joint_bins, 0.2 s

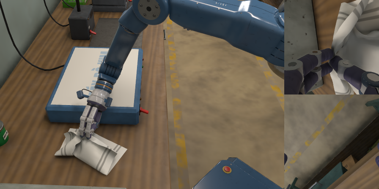R joints 117 0 66 0 -50 -90, 659 -225 942, 0 0 -100, 0 100 0, 126, tips 0 -75 146, 12 74 147, -12 74 147. L joints 105 25 77 -75 -66 152, 459 576 883, -37 75 -55, 24 -49 -84, 0, tips 0 6 146, 12 -5 148, -12 -5 147. Torso joints 781. Camera -88 850 1549, 55 -52 -65, -68 -73 1

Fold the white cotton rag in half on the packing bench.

128 128 128 128 128 128 255 128 128 128 128 128 128 128 128 128 128 128 128 128 128 128 0 128 128 128 128 128 128 128 128 128 128
